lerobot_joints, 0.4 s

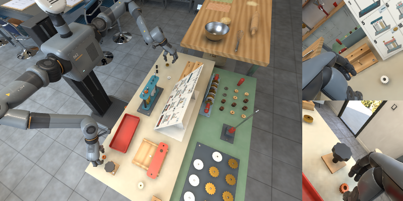R joints 71 102 -106 128 43 -71 128, 460 -455 43, -1 0 -100, 37 -93 0, 34, tips 17 21 124, 26 72 125, 6 72 125, -13 40 67. L joints 59 98 -74 124 55 -49 67, 565 340 134, 0 0 -100, -99 -13 0, 37, tips 17 -20 124, 26 -74 124, 6 -74 124, -13 -41 67. Torso joints 608. Base. Camera 816 -445 857, -27 46 -85, 90 43 -5
{"right_j1.pos": 70.7, "right_j2.pos": 101.6, "right_j3.pos": -105.9, "right_j4.pos": 127.9, "right_j5.pos": 42.8, "right_j6.pos": -70.7, "right_j7.pos": 128.1, "right_grip.pos": 35, "right_thumb_x.pos": 16.9, "right_thumb_y.pos": 21.5, "right_thumb_z.pos": 123.8, "right_index_x.pos": 25.8, "right_index_y.pos": 71.9, "right_index_z.pos": 124.7, "right_middle_x.pos": 5.6, "right_middle_y.pos": 72.1, "right_middle_z.pos": 124.8, "right_ring_x.pos": -13.1, "right_ring_y.pos": 40.1, "right_ring_z.pos": 66.5, "left_j1.pos": 59.0, "left_j2.pos": 98.1, "left_j3.pos": -73.8, "left_j4.pos": 124.4, "left_j5.pos": 55.0, "left_j6.pos": -48.5, "left_j7.pos": 67.1, "left_grip.pos": 39, "left_thumb_x.pos": 17.0, "left_thumb_y.pos": -20.1, "left_thumb_z.pos": 123.9, "left_index_x.pos": 26.0, "left_index_y.pos": -74.3, "left_index_z.pos": 124.5, "left_middle_x.pos": 5.6, "left_middle_y.pos": -73.8, "left_middle_z.pos": 124.3, "left_ring_x.pos": -13.1, "left_ring_y.pos": -40.7, "left_ring_z.pos": 67.0, "t1.pos": 608.4, "forward.pos": 0.0, "left.pos": 0.0, "turn_left.pos": 0.0}

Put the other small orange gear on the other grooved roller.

{"right_j1.pos": 68.8, "right_j2.pos": 98.9, "right_j3.pos": -106.5, "right_j4.pos": 125.9, "right_j5.pos": 40.4, "right_j6.pos": -69.7, "right_j7.pos": 130.8, "right_grip.pos": 24, "right_thumb_x.pos": 16.9, "right_thumb_y.pos": 27.5, "right_thumb_z.pos": 123.8, "right_index_x.pos": 25.8, "right_index_y.pos": 66.9, "right_index_z.pos": 124.7, "right_middle_x.pos": 5.6, "right_middle_y.pos": 67.1, "right_middle_z.pos": 124.8, "right_ring_x.pos": -13.1, "right_ring_y.pos": 40.0, "right_ring_z.pos": 66.9, "left_j1.pos": 59.0, "left_j2.pos": 98.2, "left_j3.pos": -73.8, "left_j4.pos": 124.5, "left_j5.pos": 54.9, "left_j6.pos": -48.5, "left_j7.pos": 67.1, "left_grip.pos": 39, "left_thumb_x.pos": 17.0, "left_thumb_y.pos": -19.8, "left_thumb_z.pos": 123.9, "left_index_x.pos": 25.9, "left_index_y.pos": -74.3, "left_index_z.pos": 124.2, "left_middle_x.pos": 5.6, "left_middle_y.pos": -73.5, "left_middle_z.pos": 124.4, "left_ring_x.pos": -13.2, "left_ring_y.pos": -40.7, "left_ring_z.pos": 67.1, "t1.pos": 608.4, "forward.pos": -0.1, "left.pos": 0.0, "turn_left.pos": 0.0}
